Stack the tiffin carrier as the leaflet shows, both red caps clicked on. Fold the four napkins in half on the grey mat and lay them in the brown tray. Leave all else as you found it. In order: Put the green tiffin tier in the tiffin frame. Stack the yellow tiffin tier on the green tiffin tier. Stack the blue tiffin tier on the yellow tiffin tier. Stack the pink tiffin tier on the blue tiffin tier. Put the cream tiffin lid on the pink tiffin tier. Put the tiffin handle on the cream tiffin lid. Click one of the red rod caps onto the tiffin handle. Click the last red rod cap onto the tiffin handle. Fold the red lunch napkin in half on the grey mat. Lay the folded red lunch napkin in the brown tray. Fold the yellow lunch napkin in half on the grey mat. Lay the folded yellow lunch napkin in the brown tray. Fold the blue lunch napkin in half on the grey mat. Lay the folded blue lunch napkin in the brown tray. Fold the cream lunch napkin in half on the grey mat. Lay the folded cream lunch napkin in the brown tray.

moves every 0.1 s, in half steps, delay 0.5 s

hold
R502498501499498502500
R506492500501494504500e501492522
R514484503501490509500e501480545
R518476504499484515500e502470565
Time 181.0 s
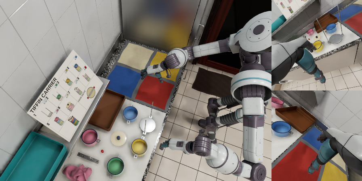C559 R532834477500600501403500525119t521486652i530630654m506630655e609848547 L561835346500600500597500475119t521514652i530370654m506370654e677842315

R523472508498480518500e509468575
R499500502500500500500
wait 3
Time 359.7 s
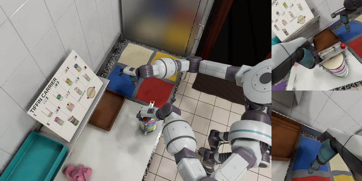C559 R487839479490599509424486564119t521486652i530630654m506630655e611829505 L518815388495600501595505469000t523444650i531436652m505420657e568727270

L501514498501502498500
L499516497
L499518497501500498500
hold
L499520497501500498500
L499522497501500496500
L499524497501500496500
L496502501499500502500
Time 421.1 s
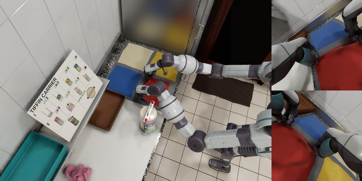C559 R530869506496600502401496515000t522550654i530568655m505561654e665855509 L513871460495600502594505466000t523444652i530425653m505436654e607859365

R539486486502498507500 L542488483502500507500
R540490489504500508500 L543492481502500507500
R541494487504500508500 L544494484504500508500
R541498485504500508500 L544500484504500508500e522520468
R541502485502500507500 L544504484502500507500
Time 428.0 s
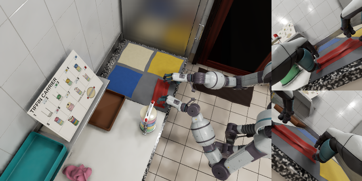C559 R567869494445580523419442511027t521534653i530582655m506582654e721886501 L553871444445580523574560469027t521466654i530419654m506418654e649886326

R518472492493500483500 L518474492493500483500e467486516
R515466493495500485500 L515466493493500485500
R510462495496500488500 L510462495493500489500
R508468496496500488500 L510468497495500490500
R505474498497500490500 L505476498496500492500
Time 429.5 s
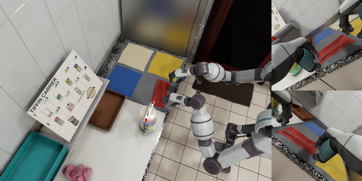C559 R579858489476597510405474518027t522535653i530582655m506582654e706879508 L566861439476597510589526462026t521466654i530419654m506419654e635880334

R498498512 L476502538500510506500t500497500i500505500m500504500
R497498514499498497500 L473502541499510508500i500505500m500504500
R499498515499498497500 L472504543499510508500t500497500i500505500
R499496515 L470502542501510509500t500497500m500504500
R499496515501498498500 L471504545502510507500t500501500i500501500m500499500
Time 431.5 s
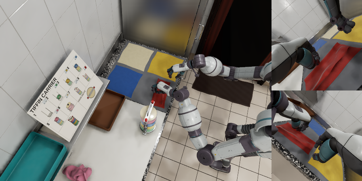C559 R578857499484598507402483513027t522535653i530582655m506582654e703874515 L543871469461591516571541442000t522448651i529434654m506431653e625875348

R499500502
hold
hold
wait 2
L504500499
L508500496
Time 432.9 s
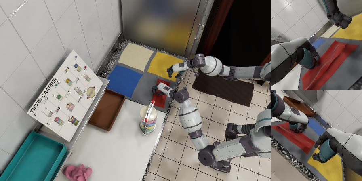C559 R578857500484598508402483513027t522535653i530582655m506582654e703873516 L544874469461590517571541442004t521454653i530430655m506430655e627877347

L525500490e512508490
L527500490e512508490
L527500490e512508490
L527500490e514506490
L527500490e514506490
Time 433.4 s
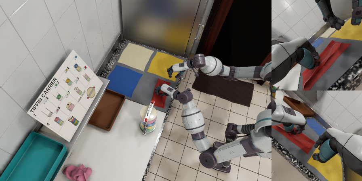C559 R578857500484598508402483513027t522535653i530582655m506582654e703873515 L550874467461590517571541442004t521454653i530430655m506430655e629878343

L525500490e512506490
L525502490e512506490
L527500490e514506490
L527500490e514506490
L527500490e512506490
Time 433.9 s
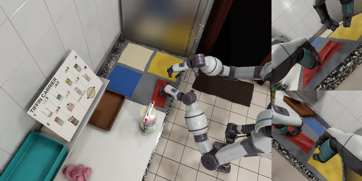C559 R578857500484598508402483513027t522535653i530582655m506582654e703873516 L557874464461590517571541442004t521454653i530430655m506430655e633880340

L525502490e512506491
L524496492499500497500e509504493
L524492492e505502498
L522484493497502497500e499498502
L517482493498502495500e494498504
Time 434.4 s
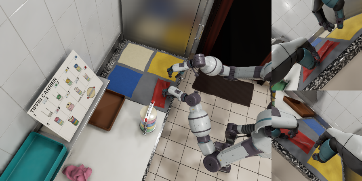C559 R578857500484598508402483513027t522535653i530582655m506582654e703873515 L564874462461590517570541442004t521454653i530430655m506430655e636882338

L512478496498500495500e490496509
L510482497498500495500
L507484498
L505490498499500497500
hold
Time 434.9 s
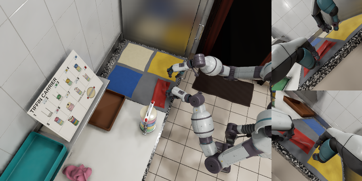C559 R578857500484598508402483513027t522535653i530582655m506582654e703873516 L570873460462591516571540442004t521454653i530430655m506430655e639883336

hold
L500500500
hold
hold
R491500501499498497500t500499500i500501500m500501500 L488496498499498497500t500504500i500496500m500497500
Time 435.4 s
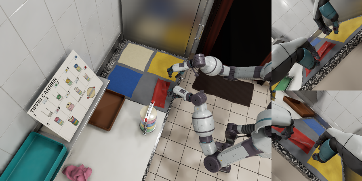C559 R578857500484598508402483513027t522535653i530582655m506582654e703873516 L573868459465593515572537441004t521454653i530430655m506430655e637882338

R480502501497498497500 L477490494498498493500t500507500i500493500m500493500
R468502501498496495500 L459484490496496488500t500510500i500490500m500490500
R458506500496496492500 L445482487495494483500t500509500i500491500m500491500
R448504498496496492500 L431480484494494481500
R441508498494494492500 L424482481492492480500
R439508499497494490500 L418486479493492478500
R439510499497494490500 L418490481491492478500
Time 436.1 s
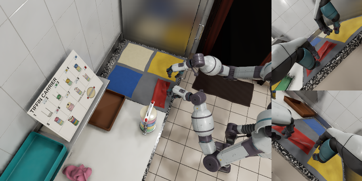C559 R576857500485599507402485513028t522534653i530582655m506582654e701873516 L571867458467593514573535441010t521457653i530427654m506427655e635881339

R439512497497494490500 L417496483491492478500
R443516499494494492500 L423500485492492480500
R453524500496496494500 L436514490495494485500
R467530503 L450526493495496490500e478480507
R479528499500500500500 L467530499
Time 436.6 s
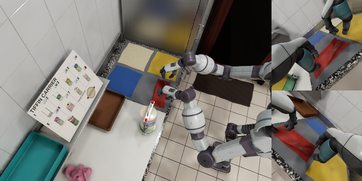C559 R564859499493600503401493509028t522534653i530582655m506583654e688868514 L555863454482598507581519445027t521466653i530418654m506418655e623874345

R487520500 L478524501499500497500
R496510501 L491514501
R499504502500500500500
hold
R500500500
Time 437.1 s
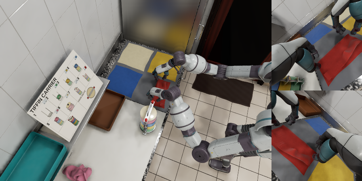C559 R551864499500600500400500505028t522534653i530582655m506583654e677863511 L537866450499600501586501449027t521466653i530418654m506418655e613866351

hold
hold
hold
hold
hold
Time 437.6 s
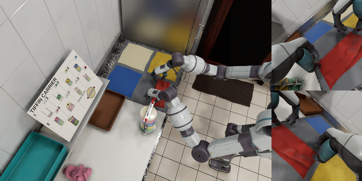C559 R549866499500600500400500505028t522534653i530582655m506583654e676863510 L535869450500600500586500449027t521466653i530418654m506418655e613866351

hold
R501500498
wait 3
R497514501 L500514500
R495526502 L497528501
R495534502 L497538501
R495530502502500501500 L497532501
R497520503 L500520500
hold
hold
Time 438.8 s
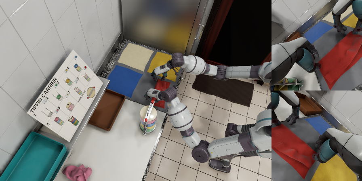C559 R549868499500600500400500505028t522534653i530582655m506583654e676863510 L535871450500600500586500449027t521466653i530418654m506418655e613866351

L500502500
hold
R500502500 L500504500t500501501
R500504500
R500506500
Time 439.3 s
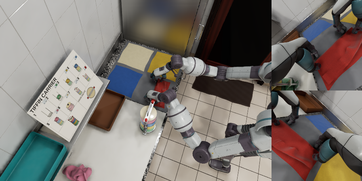C559 R548873499500600500400500505028t522534653i530582655m506583654e678865509 L534876450500600500586500449027t521466653i530418654m506418655e615868350

R498508499 Lt500502500
R498508499 L500506500
hold
R500508500 Lt500503500
hold
Lt501503501
Lt501503501
Lt501504501
Rt500499501
hold
Rt500501500i500498500m500499500 Lt500501501i500501500m500502500
R500508500t500504500i500495500m500495500 L500506500t500497500i500505500m500505500
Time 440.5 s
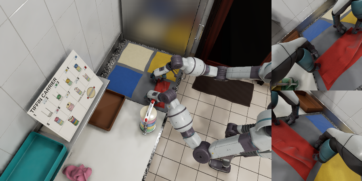C559 R548873499500600500400500505028t521534653i530582655m506583654e678865509 L535876450500600500586500449027t521465653i530418654m506418655e615868350

R502508501t500505500 Lt500496500m500505500
R502506501i500495500m500495500 L501506498t500495500i500505500m500505500
Rt500505500i500495500m500495500 L501506498i500505500m500505500
R500508500t500506500i500495500m500495500 L501506498t500495500i500505500m500505500
R502508501t500506500i500495500m500495500 Lt500495500i500505500m500506500
R502508501t500502499i500494500m500495500 L500506500t500495500i500505500m500506500
Ri500494500m500495500 L500506500t500494500i500505500m500506500
R499508502i500494500m500495500 Lt500494500i500506500m500506500
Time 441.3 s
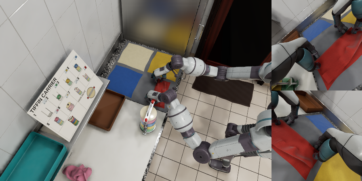C559 R549873499500600500400500505020t521537654i530577655m506577654e678865509 L535876450500600500586500448018t521462653i530423655m506424655e615868350

Ri500493500m500495500 Lt500493500i500506500m500506500
R500508500i500493499m500495500 Lt500492499i500506499m500507499
Ri500493498m500495500 Lt500491499i500507499
Rm500495500 Lt500491499
Rt501508499i499493498m500498499 Lt501491498i500504499m501505498
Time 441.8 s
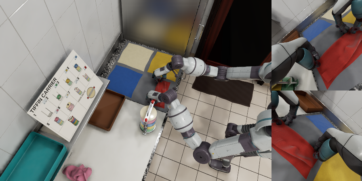C559 R549873499500600500400500505010t521539653i530569655m506569654e679865509 L536876449500600500586500449006t521458654i530430655m506432655e616868350

Rt502517496i499488496m501496497 Lt502481494i499510496m501509496
R500510500t503524492i499483493m501493496 L498506499t503473490i499515494m501512495
Rt502521492 Lt503472489i499516493m501511494
Rm500493497
Ri494490495 L499506497500498500500
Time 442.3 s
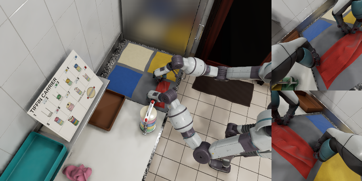C559 R549873499500600500400500505002t521540653i530562654m506563655e679866509 L536876450500600500586500448000t521454655i530437655m505435656e616868350

Li496513494
Rt502517494
Ri497486494 Lt503475490
Li498515493
Rt504517494
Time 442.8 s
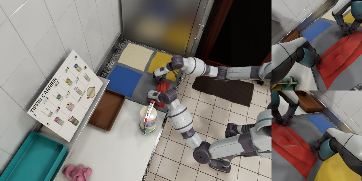C559 R549874499500600500400499505000t522548651i535556653m506560653e679866509 L535876450500600500586500448000t521449654i533441654m506438655e616868349

R501506504m501494497
hold
hold
R501502503 L500502500i496513494
R501498503499502502500 L500498500499500502500
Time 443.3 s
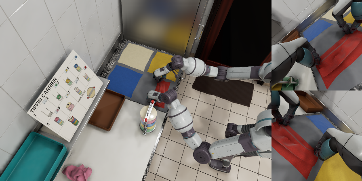C559 R549874499499600500400499505000t519549651i526561654m505560653e679866509 L536876449500600500586501449000t520449653i532440654m506438655e616868349

R504492501501502503500 L503492499501500503500i496514494
R506486502501500503500 L503488497501500503500
R504480499501500503500 L505482498501500503500
R504478499501500503500 L505478498501500504500
R505480498503500503500 L505478498501500504500
R504482499 L503482499501500503500
R503488499501500503500 L503488499501500503500
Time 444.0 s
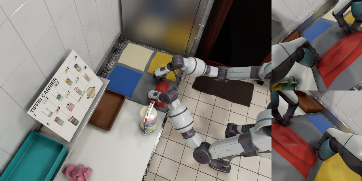C559 R550873499498600500400498505000t519549651i526560654m505560653e679866509 L536875449499600501586502449000t519448653i529438655m506438655e616869349

R502490501 L503492499
L503496499
R500498500 L500498500
hold
hold
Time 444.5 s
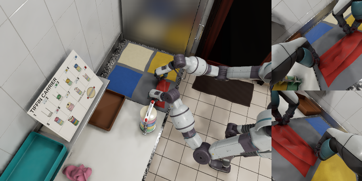C559 R551868499496600502400496505000t519549651i526560654m505560653e680866510 L537870449496600502586505449000t519448653i528438655m505437655e616868348

R503494499 L503494499
R508486496501500503500 L508486496502500501500
R514474497 L514476497501500503500
R519468494501500503500 L519470494501500503500
R520460492501500504500 L521460495501500504500
R522456491502500505500 L522456493501500504500
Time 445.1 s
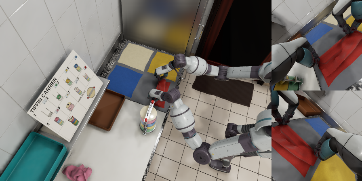C559 R551867499495600502400495505000t519549651i526560654m505560653e680866510 L537869449495600502586505449000t519448653i528438655m505437655e616868348

R524452492 L524452494501500504500
R524450494501500503500 L524452494503500503500
R521452495501500503500 L524452494501500503500
R521452495501500503500 L521452495501500503500
R520450492501500503500 L521450495
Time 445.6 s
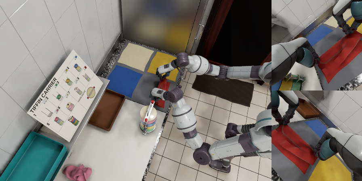C559 R554860497493600503400492505000t519549651i526560654m505560653e681865511 L540862448493600503586508449000t519448653i528438655m505437655e615868348

R519452494501500503500 L519452494501500503500
R517454493 L517456495
R517460495 L514462497
R511470498500500500500 L511470498500500500500
R507480498 L510480497
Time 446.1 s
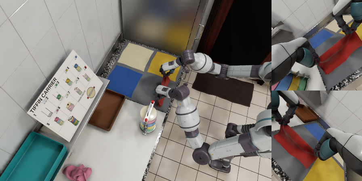C559 R560848496489599504401489505000t519549651i526560654m505560653e681864514 L546850447489599505585512449000t519448653i528438655m505437655e614866348

R503490499
hold
L498500499
hold
hold
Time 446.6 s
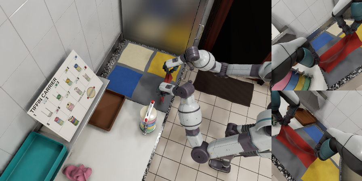C559 R564837494487599505401487505000t519549651i526560654m505560653e679861515 L550839446488599506585513449000t519448653i528438655m505437655e611864350

hold
hold
hold
hold
hold
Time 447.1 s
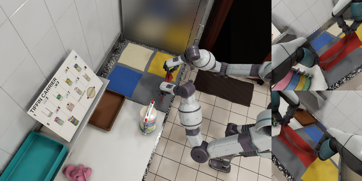C559 R564836494488599505401487505000t519549651i526560654m505560653e678861516 L550838446488599506585513449000t519448653i528438655m505437655e610863350

hold
hold
hold
hold
hold
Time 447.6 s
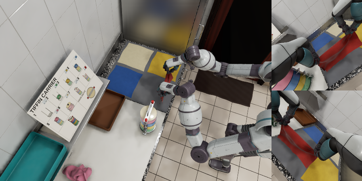C559 R564836494488599505401487505000t519549651i526560654m505560653e678861516 L550838446488599505585513449000t519448653i528438655m505437655e610863350

hold
hold
hold
hold
R499504502 L497506501
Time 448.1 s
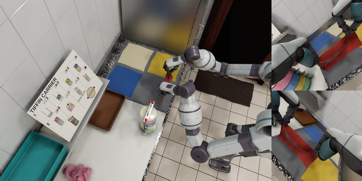C559 R564836494488599505401487505000t519549651i526560654m505560653e678861516 L550838446488599505585513449000t519448653i528438655m505437655e610863350

R495512502 L494514504499502502500
R492522506501502503500 L489524507
R487530506 L485530507499504502500
R487536508500504500500 L480536508
R482538508500504500500 L478540509500504500500
R480540510 L474542512500504500500
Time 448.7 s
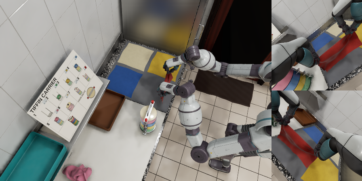C559 R564836494488599505401487505000t519549651i526560654m505560653e678861516 L550839446488599505585513449000t519448653i528438655m505437655e610863350

R478540509499504502500 L472540513500504500500
R477538511 L469538515e502500494
R477538511500504500500 L469536515499504502500e499500496
R474536512 L468536512e501502498
R474538512500504500500 L469536515500504500500e503504503
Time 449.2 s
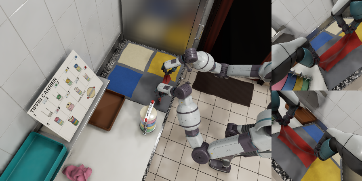C559 R561844496487599505401487507000t519549651i526560654m505560653e681863514 L546846447487599505584514447000t519448653i528438655m505437655e612865348

R474534514499504502500 L467534514502504501500e501502503
R474536512499504502500 L467534514
R473534511 L467536514500502500500
R472532513500504500500 L465532515500502500500
R469532515 L462530516499502497500
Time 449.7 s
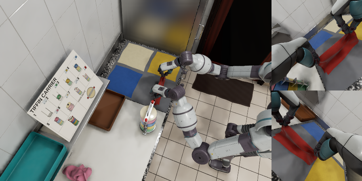C559 R555853498487599505401487510000t519549651i526560654m505560653e681865512 L539856451487599505582513444000t519448653i528438655m505437655e613866348

R469532515499502497500 L462530516499502497500
R467528516498502495500 L462528518499502497500
R467526516498502495500 L462528518498502495500
R467524514499502496500 L462522516
R473522511499500496500 L467520514499500497500
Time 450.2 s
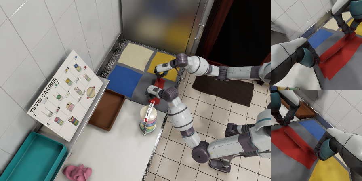C559 R548862502487599505402487513000t519549651i526560654m505560653e680866510 L531865454488599505580513442000t519448653i528438655m505438655e612865350

R480516508499500497500 L477516511499500497500
R487510506 L485510507
R492504504500502500500 L492504504
hold
hold
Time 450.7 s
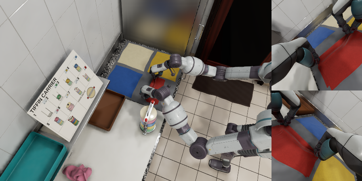C559 R540869505491600504401491515000t519549651i526560654m505560653e674864508 L521872459492600503580508440000t519448653i528438655m505438655e609862356

hold
hold
Rt504511497i503493497m501501499 L500500500500502500500t504486494i501508496m501503497
Rt503496500i503509501m500513501 Lt503504499i501492500m500490499
Rt503486502i501520501m501517501 Lt503516500i501483501m500483500
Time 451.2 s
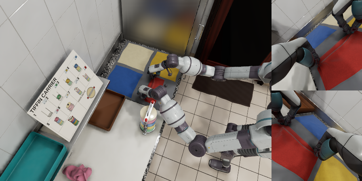C559 R537872507493600503401493515000t519549651i526560654m505560653e672862507 L517875460493600502580507440000t519448653i528438655m505438655e608861359

Rt502483502i501515500m500516500 Lt503520501i501483501m500485499
Rt501487502i501515500m500513501 Lt501515501i501486500m500487500
Rt500495500m500507500 Lm500494500
Rt500499500 Lt500501500
hold
hold
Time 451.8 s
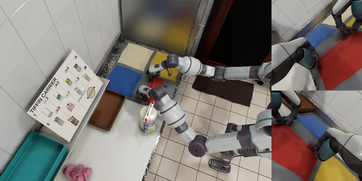C559 R537872507493600503401493515010t521542652i529572655m506573654e672862507 L517875460493600503579507440009t521456653i529428655m505426654e608861358

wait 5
R502494501497500497500 L500494500499500496500
R503486499496498492500 L500486500498500493500
R503480499497498490500 L500480500496500492500
R501484498497500490500 L502484501496500492500
R500490500 L502490501498500493500
hold
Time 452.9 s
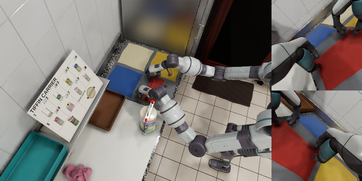C559 R537872507493600503401493515028t522533653i530582654m506582654e672862507 L517875460493600503579507440028t522467653i530418654m506418654e608861358

hold
hold
hold
R497510501498498499500 L496508501498492499500
R494520504498496499500 L493518502497484501500
